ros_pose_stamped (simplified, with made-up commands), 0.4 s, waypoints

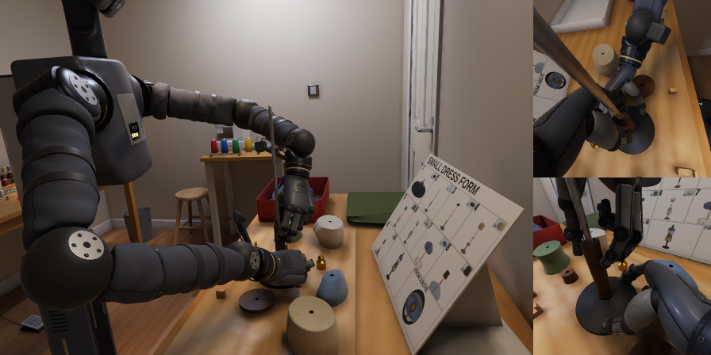R 444 -106 834, -5 67 -74, 98 17 10, 71, tips 21 3 124, 24 88 125, 9 90 125, -10 40 65, -21 39 58. L 442 -76 928, -37 13 -92, -14 97 20, 30, tips 14 -24 124, 24 -69 125, 7 -69 125, -10 -40 65, -21 -38 58. Base. Camera 394 -878 1270, 3 97 -25, 100 -5 -8
right_pose: {position: {x: 0.4435, y: -0.1059, z: 0.8337}, orientation: {x: -0.585, y: -0.725, z: -0.265, w: 0.247}}
right_gripper: {position: 0.0706}
right_thumb: {thumb_x: 0.0208, thumb_y: 0.0033, thumb_z: 0.1239}
right_index: {index_x: 0.0239, index_y: 0.0883, index_z: 0.1254}
right_middle: {middle_x: 0.0086, middle_y: 0.0896, middle_z: 0.1247}
right_ring: {ring_x: -0.0099, ring_y: 0.0404, ring_z: 0.0645}
right_little: {little_x: -0.0214, little_y: 0.0389, little_z: 0.0583}
left_pose: {position: {x: 0.4420, y: -0.0759, z: 0.9276}, orientation: {x: 0.089, y: -0.975, z: -0.084, w: 0.183}}
left_gripper: {position: 0.0297}
left_thumb: {thumb_x: 0.0145, thumb_y: -0.0243, thumb_z: 0.1244}
left_index: {index_x: 0.0238, index_y: -0.0691, index_z: 0.1251}
left_middle: {middle_x: 0.0066, middle_y: -0.0690, middle_z: 0.1247}
left_ring: {ring_x: -0.0100, ring_y: -0.0404, ring_z: 0.0653}
left_little: {little_x: -0.0211, little_y: -0.0383, little_z: 0.0581}
base: {forward: 0.0000, left: 0.0000, turn_left: 0.000}

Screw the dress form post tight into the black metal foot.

right_pose: {position: {x: 0.4421, y: -0.1070, z: 0.8244}, orientation: {x: -0.592, y: -0.725, z: -0.253, w: 0.244}}
right_gripper: {position: 0.0674}
right_thumb: {thumb_x: 0.0154, thumb_y: 0.0058, thumb_z: 0.1243}
right_index: {index_x: 0.0238, index_y: 0.0879, index_z: 0.1254}
right_middle: {middle_x: 0.0063, middle_y: 0.0880, middle_z: 0.1251}
right_ring: {ring_x: -0.0099, ring_y: 0.0405, ring_z: 0.0646}
right_little: {little_x: -0.0211, little_y: 0.0388, little_z: 0.0583}
left_pose: {position: {x: 0.4420, y: -0.0759, z: 0.9276}, orientation: {x: 0.392, y: -0.897, z: -0.018, w: 0.203}}
left_gripper: {position: 0.0289}
left_thumb: {thumb_x: 0.0147, thumb_y: -0.0245, thumb_z: 0.1244}
left_index: {index_x: 0.0238, index_y: -0.0682, index_z: 0.1250}
left_middle: {middle_x: 0.0066, middle_y: -0.0696, middle_z: 0.1247}
left_ring: {ring_x: -0.0101, ring_y: -0.0404, ring_z: 0.0658}
left_little: {little_x: -0.0208, little_y: -0.0386, little_z: 0.0586}
base: {forward: 0.0001, left: 0.0000, turn_left: 0.001}
